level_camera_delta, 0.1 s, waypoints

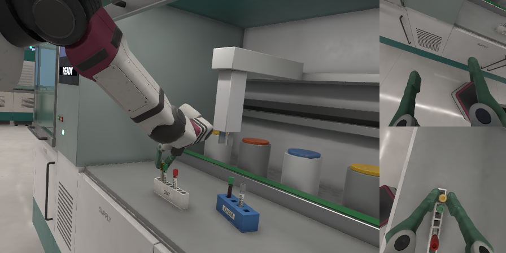R -69 249 965, -32 82 48, 83 0 55, 15. L -814 167 950, 59 63 50, 80 -41 -44, 100. Camera 360, 1 12 99, 100 -9 0

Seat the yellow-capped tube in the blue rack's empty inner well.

R495436501500500500495 L500500500
